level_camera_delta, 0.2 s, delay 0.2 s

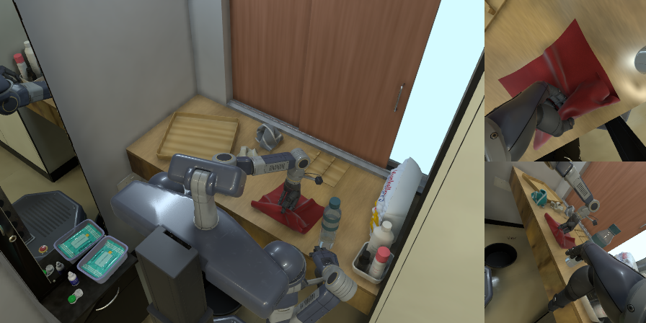R 232 1302 751, -2 98 20, -11 -21 97, 96, tips 15 -12 123, 21 106 124, 4 106 125, -13 107 122, -28 104 102. L 156 1404 1082, -49 59 -64, -35 -81 -47, 26, tips 15 -27 124, 21 -68 126, 4 -67 125, -13 -63 121, -28 -65 109. Base. Camera 2235, -1 72 70, 100 1 0

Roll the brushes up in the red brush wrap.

R500500500 L506502508515500489508t500504500i500497500m500494500r500491500l500491500 B500500500
